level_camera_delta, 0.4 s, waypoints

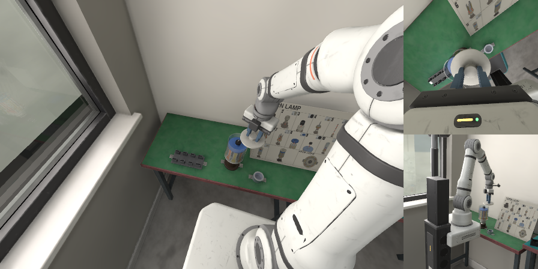R 205 530 395, 1 100 0, 73 0 -68, 30. Base. Camera 1547, 0 80 60, 100 0 0

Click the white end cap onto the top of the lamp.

R455505515499500501470 B500500500
